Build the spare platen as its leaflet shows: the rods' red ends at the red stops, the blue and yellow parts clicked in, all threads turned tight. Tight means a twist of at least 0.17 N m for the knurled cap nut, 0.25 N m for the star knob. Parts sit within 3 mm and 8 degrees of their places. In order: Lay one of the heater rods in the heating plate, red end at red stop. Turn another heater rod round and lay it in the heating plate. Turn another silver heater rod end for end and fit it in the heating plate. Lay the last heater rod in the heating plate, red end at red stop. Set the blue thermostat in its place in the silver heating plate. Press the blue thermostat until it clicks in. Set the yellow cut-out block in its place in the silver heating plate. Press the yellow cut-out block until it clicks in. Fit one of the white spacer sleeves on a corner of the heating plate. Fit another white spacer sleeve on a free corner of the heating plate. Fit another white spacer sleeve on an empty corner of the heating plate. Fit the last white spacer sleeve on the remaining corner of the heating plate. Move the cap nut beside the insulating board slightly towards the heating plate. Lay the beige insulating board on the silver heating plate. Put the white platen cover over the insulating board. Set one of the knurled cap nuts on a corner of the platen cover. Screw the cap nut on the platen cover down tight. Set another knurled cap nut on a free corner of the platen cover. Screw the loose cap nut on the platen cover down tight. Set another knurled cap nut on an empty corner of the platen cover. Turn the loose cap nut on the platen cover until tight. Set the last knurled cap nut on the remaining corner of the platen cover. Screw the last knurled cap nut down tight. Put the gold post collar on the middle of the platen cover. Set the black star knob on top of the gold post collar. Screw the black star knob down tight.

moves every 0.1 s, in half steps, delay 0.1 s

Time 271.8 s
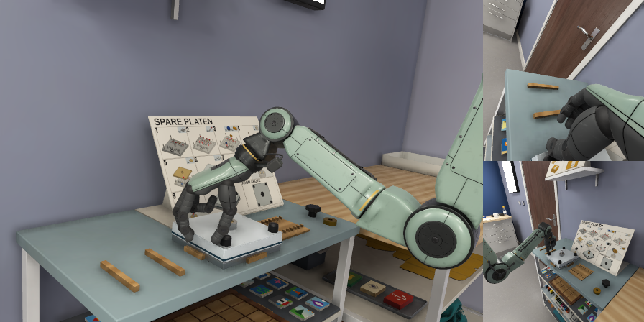C512 R490580449496600500400496498029t524538647i531586650m508586650r487549579e587554407

R531502508t490490501
R531502495t494487502
R524504483t498486502
R518504478t503488502
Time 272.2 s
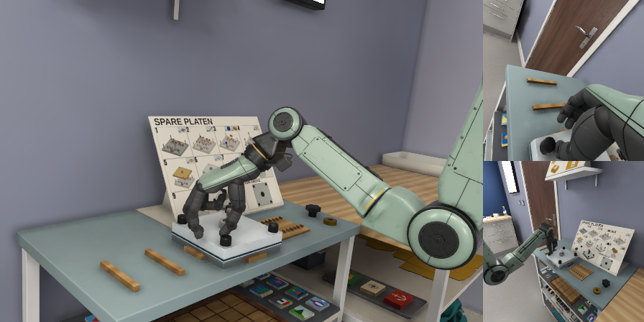C512 R496579449496600500400496497036t510530647i531586650m508586650r487549579e591555405

R512504484t507490502
Rt509495501
Rt506499501
Rt503504500
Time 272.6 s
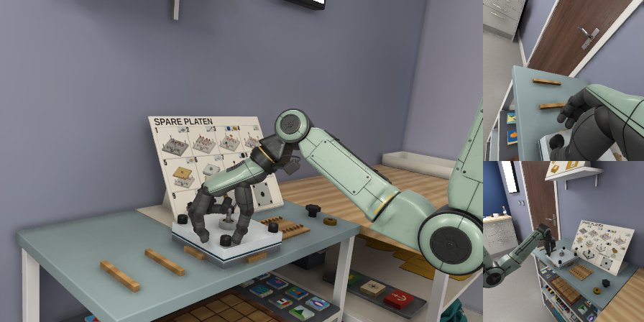C512 R497580447496600500400496497046t518521649i531586650m508586650r487549579e592555404

R498500499t501506500
R495500489
R490498480t500506499
R481500479t501507499
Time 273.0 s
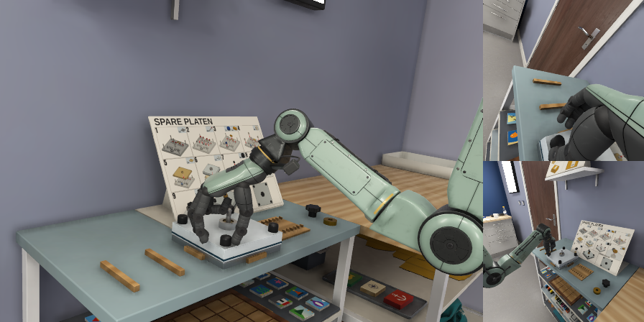C512 R496580445496600500400496497046t518521649i531586650m508586650r487549579e593555403

R473500486t502509499
R470500498t501511498
R469500512t499512498
R476500522t496511498
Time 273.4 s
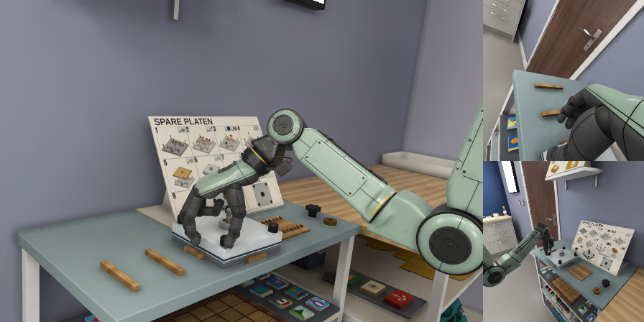C512 R492580443497600500400497498043t524524649i531586650m508586650r487549579e589555405

R488500531t494506499
R504500532t493501500
R517500527t495498501
R524500518t497495501
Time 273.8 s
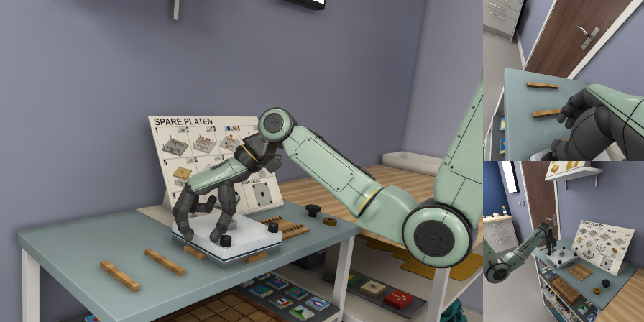C512 R490580449496600500400496498031t519535647i531586650m508586650r487549579e587554407

R528500505t499493501
R527500493t500492501
R526500482t502491501
R517500473t505491502
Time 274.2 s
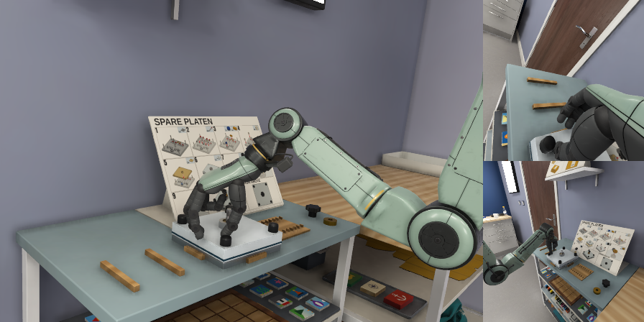C512 R496580450496600500400496497036t513531647i531586650m508586650r487549579e591555405

R505502469t507494501
R489502470t508498501
R478500476t506501500
R474500489t504504500
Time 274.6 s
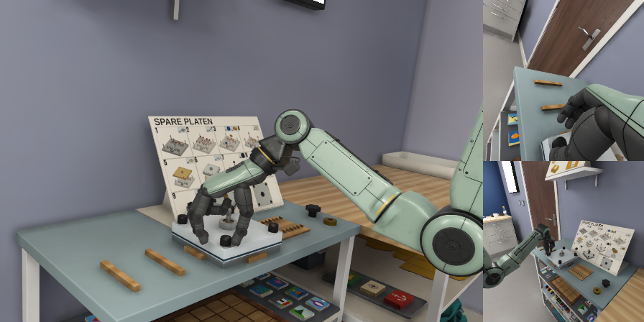C512 R496580444496600500400496497046t520520649i531586650m508586650r487549579e592555403

R471500499t501505500
R473500513t499506500
R479502522t497507499
R491500530t494506499
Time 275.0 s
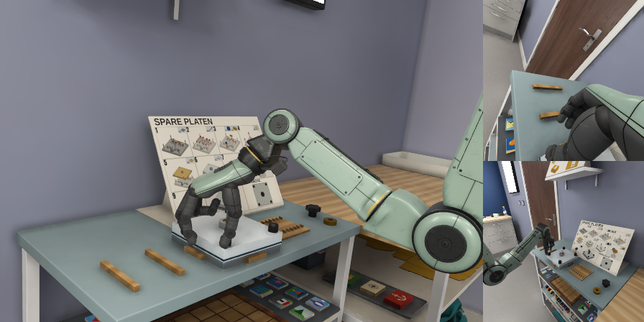C512 R490580444497600499400497498043t528524649i531586650m508586650r487549579e588554406

R501500536t490504499
R515502531t488499500
R526502521t489494500
R533502506t493491501
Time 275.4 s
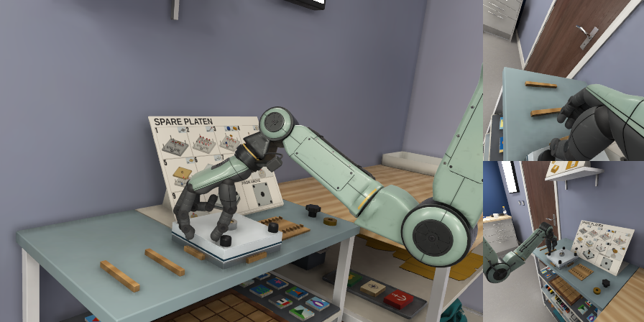C512 R491580450496600500400496498032t519535647i531586650m508586650r487549579e588554407

R532500493t498491501
R524500483t501492501
R516500477t504494501
Rt505497501
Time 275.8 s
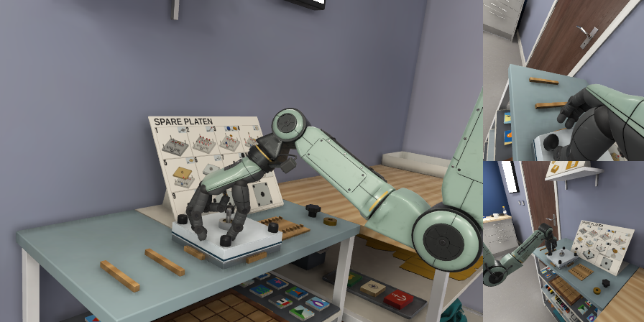C512 R497580448496600500400496497043t514523648i531586650m508586650r487549579e592555404

R502500494t505500501
Rt504502500
Rt504503500
Rt503503500
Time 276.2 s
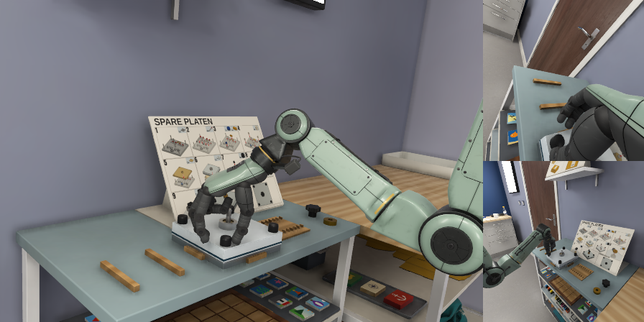C512 R497580447496600500400496497044t518523649i531586650m508586650r487549579e593555404

R508500503t503504500
R516500502500498500500
R517502500500490500500t501503500
R513506499502478501500t499502500i500499500m500498500
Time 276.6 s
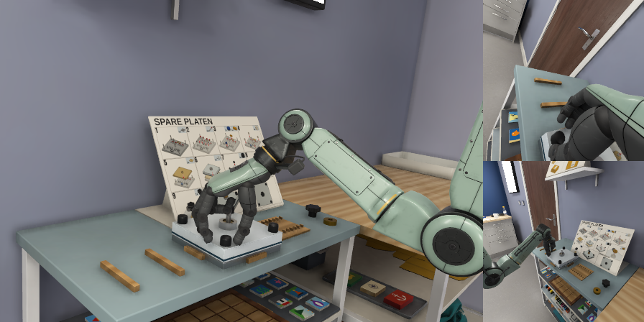C512 R500580447496600500400496494040t521526649i531586650m508586650r487549579e594555403

R507504497504454501500m500499500
R501502498508432503500t499509498i499496499m500496499r500500499
R499502502508432503500t500518496i499492499m500492498r500500496
R499502502506444502500t501529492i498486497m500487496
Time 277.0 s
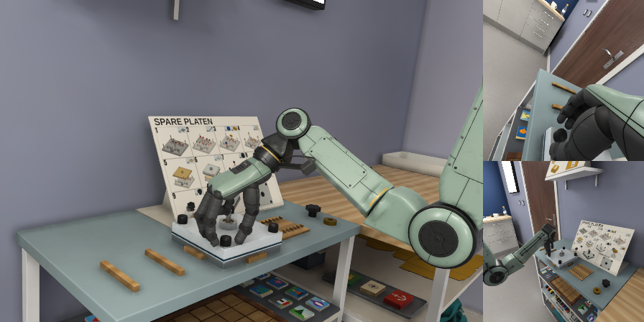C512 R501580447494600503412496453028t521535647i530582649m508582649r487549578e588554409

R500500500503464500500t502529490i499485496m499485495r500500496
R498498499500484500500m499490496r500500497
Rt501526490i499489497m499489497r500500497
Rt501527489i499489497m500489496r500500497
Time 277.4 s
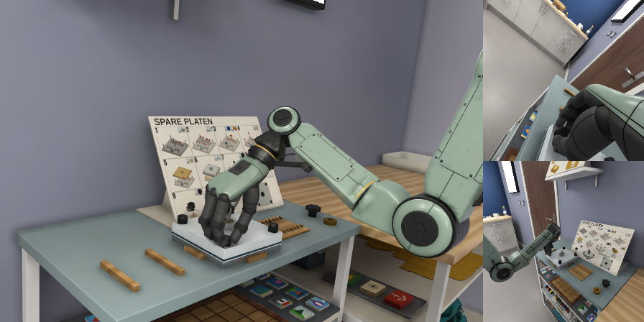C512 R501581447493600503421496439014t522541647i530573648m507574647r487549573e585553413

Ri498488497m500489496r500501497
Rt501528489m500489496r500501497
Rr500501497
hold
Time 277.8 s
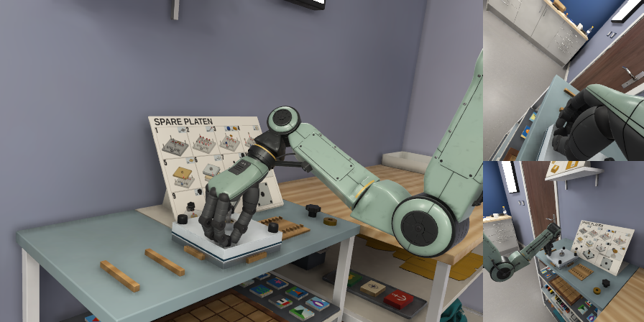C512 R501580447493600503421496439013t522541647i530573648m507574648r487550570e585553413

R496500499500524500500t501529488r500501498
R494500498500558500500
R494500498502576501500
R496500499502576501500r499501499
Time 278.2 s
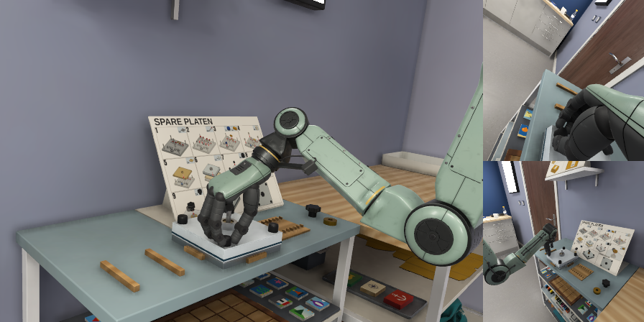C512 R501581447495600505405497470013t521541647i530572648m507574648r487551568e592555405

R494500501502572501500
R493500503502570501500
R495498504502568501500t505529488m500487494
R496498505502568501500
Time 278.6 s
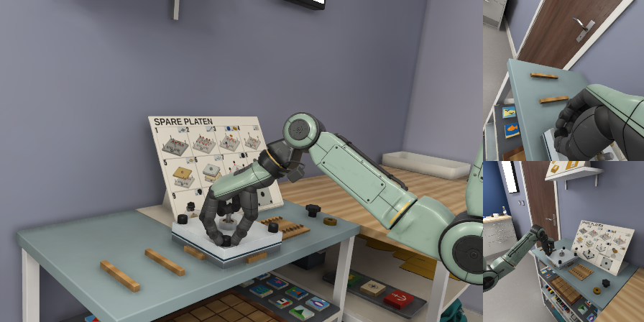C512 R501581446498600507402497521013t517541647i530572648m508575648r486552567e599556398

R496498505502568501500
R498498506502566501500t509529488
R499498509502566501500
R499496509502566501500t512528488i498492497m499485493
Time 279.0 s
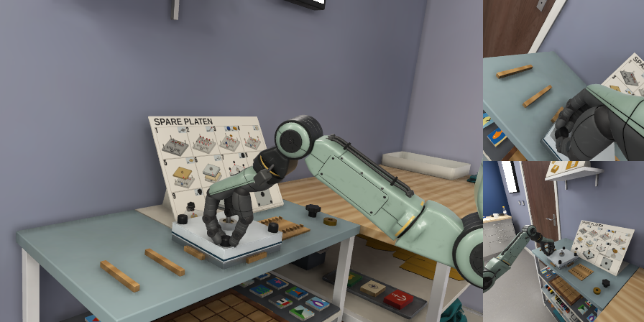C512 R501581446502600507427497568012t515542646i530570648m509576648r486552567e600556396

R501496508503570500500
R503496510501574498500
R503496510500578500500t513528488m498484493
R506496509502560501500
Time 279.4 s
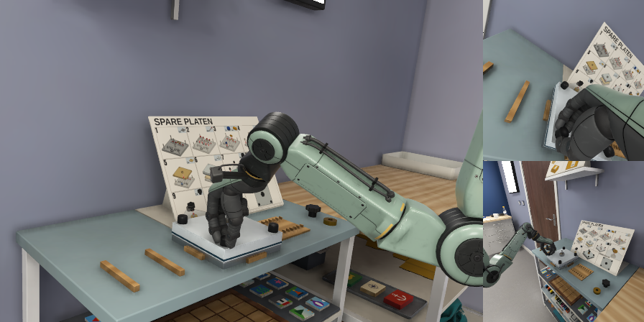C512 R500581446505600505466497594012t515542646i530569647m508576648r486552567e590555398

R507494507503530500500t514529488
hold
hold
Rt511521493i498495499m500489496
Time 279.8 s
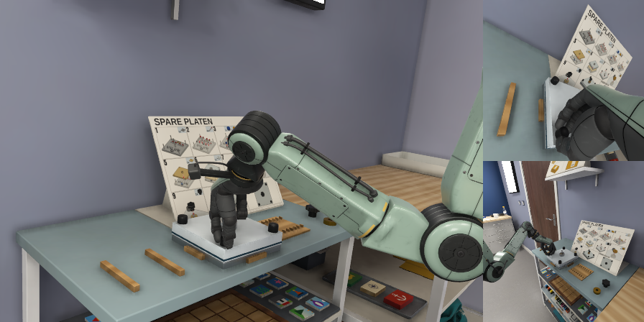C512 R500581446506600505476497597012t516542646i531570648m507576649r486552567e587555398

R506496509t503506499i499498500m500497499
Rt500499500i500501500m500501500
R507494507t500501500i500500499m500499500
R507480507t501502499i500500499m500500499
R507462507t501502499i499500500m500501500
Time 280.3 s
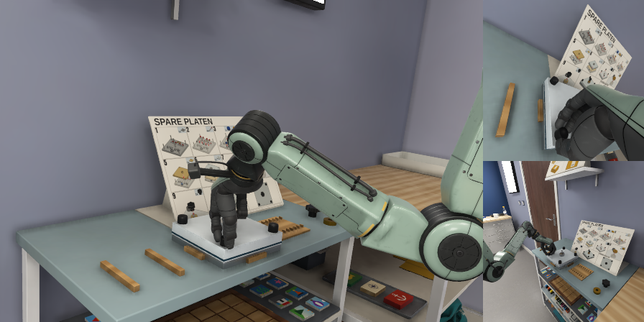C512 R500580446506600505477497597016t515538647i531572648m507576649r486552567e587555399

R511450508t501500499i499501500m500504500
R519452514500504500500t501493500i500507501m500507501r500499502
R541472532500508500500t502487502i500513502m501511501r500499506
R564494548499512502500t503485502i500516502m501512501r500499507
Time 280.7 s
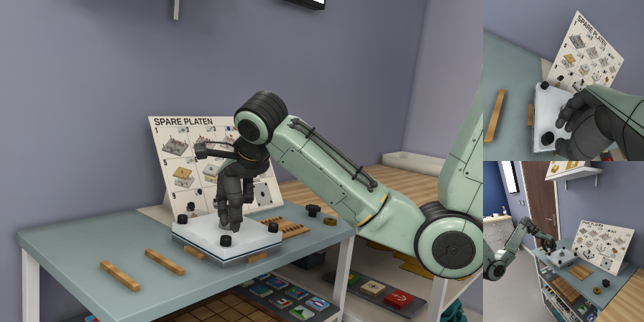C512 R506570451506600505481496598027t516534647i531578649m507583649r486551569e586555400

R582506564500516503500t503488501i500512501m501510500r501499506
R591508573502518501500i500507500m500505500r501499506
R591512575502518501500t501496500m500501500r501498505
R585512576502518501500m500499500r500499504
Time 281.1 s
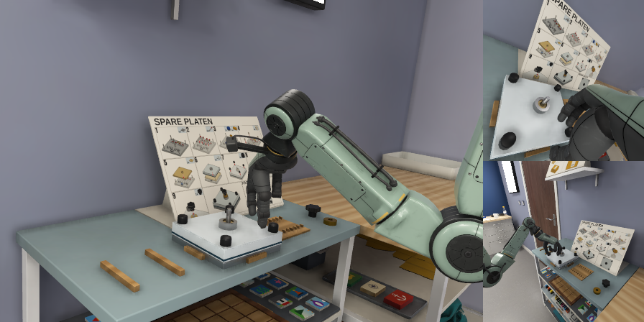C512 R522572464504600504492497600049t519523648i531589650m508592649r487549576e596556399

R585512581502518501500i500501500
R582512584502516501500
R580512587503516502500
R575512591503518502500
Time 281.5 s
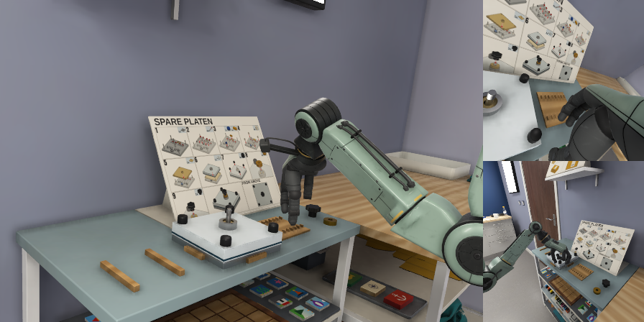C512 R543575484503600503506497600051t519521648i531591650m508591649r487549579e600556398

R571512593503518500500
R569510596503516500500
R566510600502516501500
R562510602502516501500
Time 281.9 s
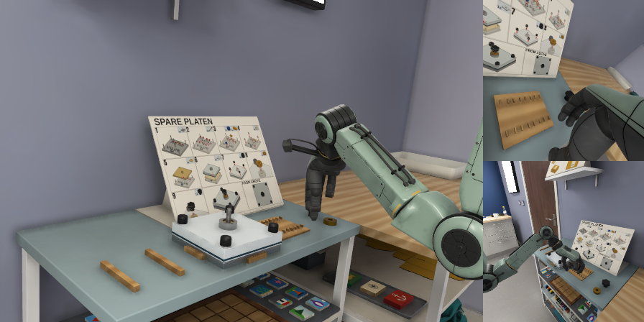C512 R559577505502600503519497598051t519521648i531591650m508591649r487549579e597555405

R558510601503516500500
R555512599503516500500
R543516580502514501500
R531522557502510501500
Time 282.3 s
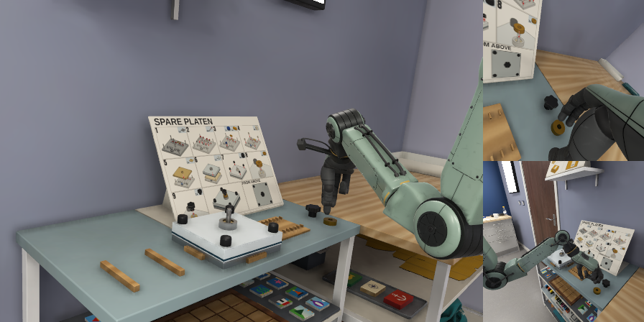C512 R570580523501600502529497596051t519521648i531591650m508591649r487549579e595553418

R517524532
R506522512
R500514503
R498506499503500500500
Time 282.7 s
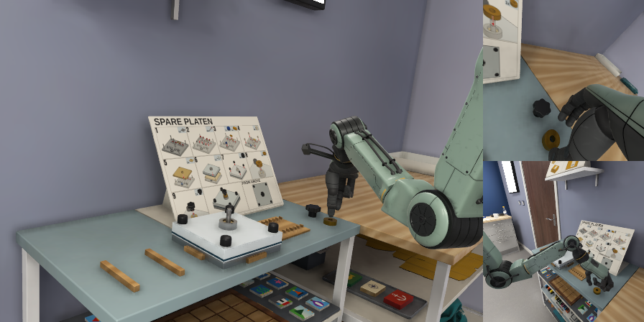C512 R573585529501600503532497595051t519521648i531591650m508591649r487549579e595553419

hold
hold
R499514502
R499530502t500501500i500499500m500499500
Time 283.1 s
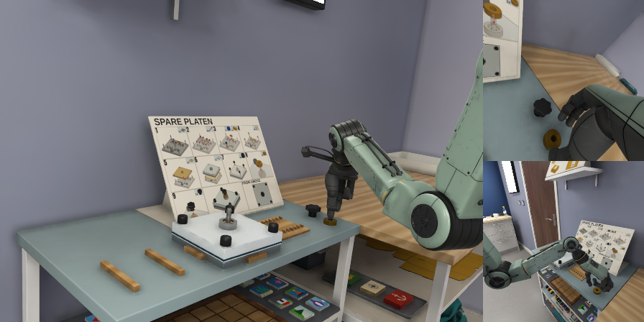C512 R573585529501600504532496595051t519521648i531591650m508591649r487549579e595553419

R499534502t500505500i500496500m500496500
R499528502m500496500
R500516500i500496500m500496500
Rt500503500i500496500m500496500
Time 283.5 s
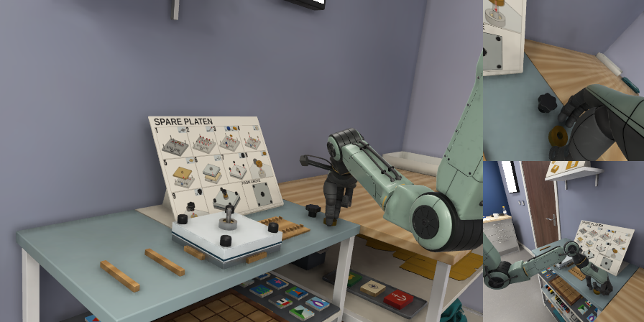C512 R573592529501600504531496595044t519525648i531587650m508588649r487549579e595553418

Ri500496500m500496500
Rt500503500i500496500m500496500
Rt500504500i500496500m500496500
Ri500496500m500496500
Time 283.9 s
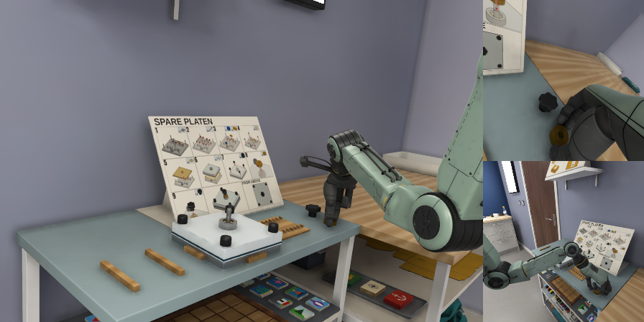C512 R573592529501600503531497595038t519526648i531582650m508583649r487549579e595553418

Rt500505500i500496500m500496500
Rt500505500i500496500m500496500
Rt500505500i500496500m500496500
Rt500501500i500501500m500496500
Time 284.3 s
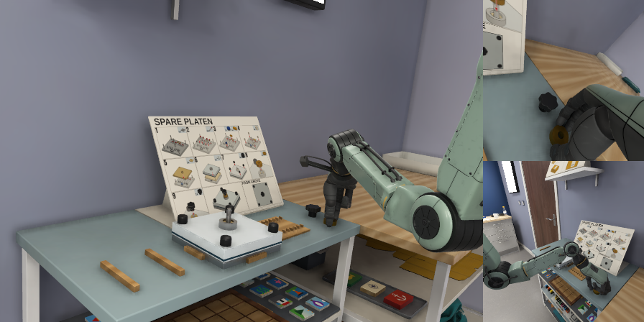C512 R573591529501600503531497595032t519527649i531578650m508578650r487549579e595553418

Rt501506499i500499500m500499500
Rt501513497i499495498m500497498r500500498
Rt502521495i499491498m500494497r500500496
Rt502521495m500493497
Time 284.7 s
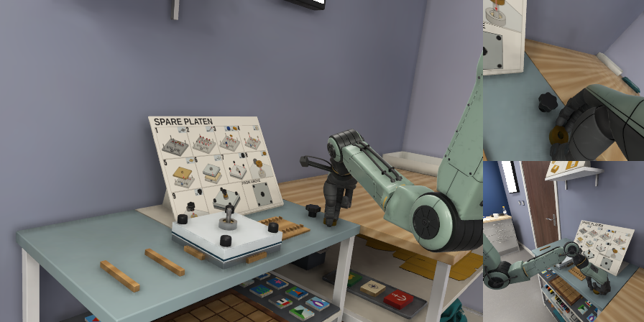C512 R573592529501600503531497595029t519529648i531577650m508577649r487549577e596553418

R500500500i499491497m500492497r500500496
R500484500r500500497
R497466498t501516497i499491498m500493498r500500497
R481452486500498500500t501514497i499493498m500494498r500501497
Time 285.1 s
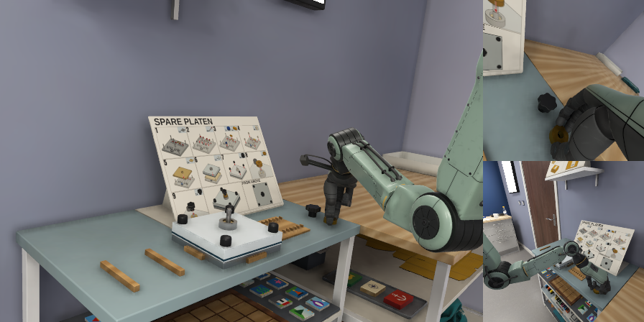C512 R573588529501600504532496595028t519530648i531578650m508577649r487549573e595553418

R461452469500496500500r500501497
R436460452500492500500t501516496i498491497m499492497r500501497
R418468436500488500500t502518496r500501497
R410472430498486499500t502519495i498490497
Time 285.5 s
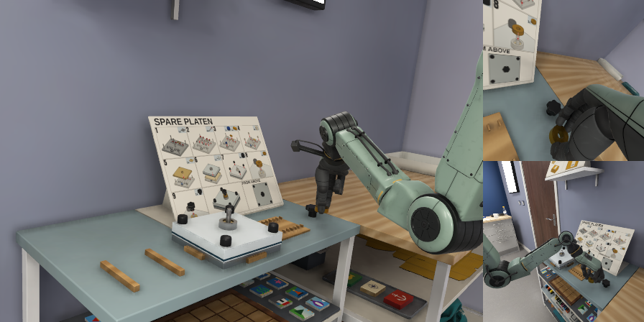C512 R560579519501600504526496596028t519530649i531578650m508577649r487550569e593554415

R407474428497486500500m500492497r500501498
R408474426499488502500r500501499
R409474427499488502500
R408472429497486500500
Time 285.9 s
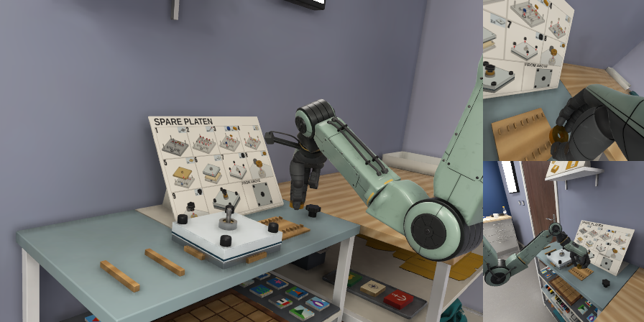C512 R537573501500600504515496599028t519530648i530578650m508577649r487551567e590554411

R407472431497486500500
R407472428499488502500
R407472428499488502500
R408472429497486500500
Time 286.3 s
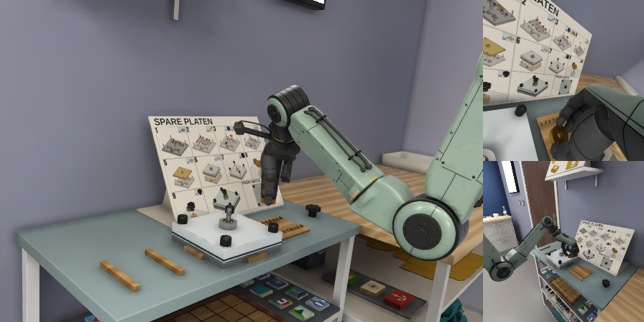C512 R519567487500600505507495600028t519530648i530578650m508577649r487551567e582553410

R411476431497486500500
R425484443499488502500
R444496457499492502500
R469512478
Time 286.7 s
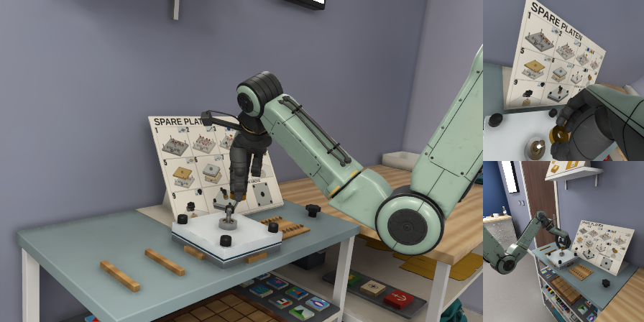C512 R502564474500600504498496600028t519530648i530578650m508577649r487551567e574551409

R489520492
R497514498
hold
R500500500
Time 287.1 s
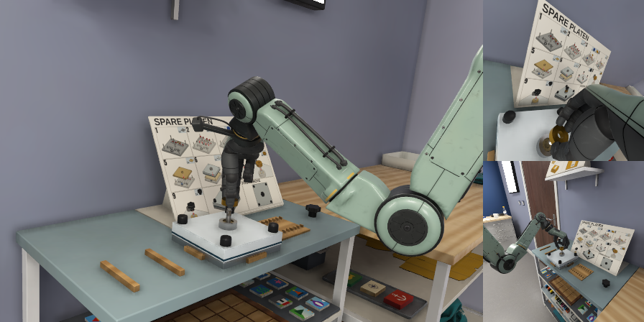C512 R501567474499600504498496600028t519530648i530578650m508577649r487551567e575551409

hold
R500502500
R501508498500498500500
R501514498
R501516498
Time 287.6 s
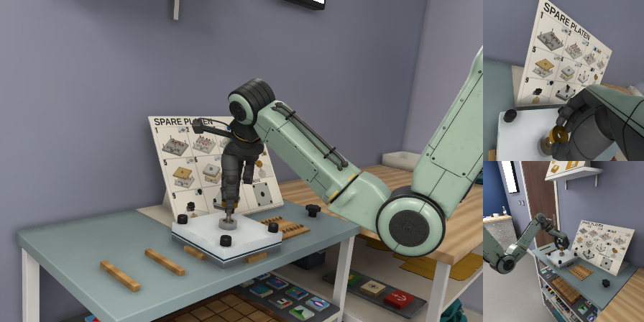C512 R501569473499600504497496600028t519530648i530578650m508577649r487551567e576551408

R501516498
R500510500
hold
hold
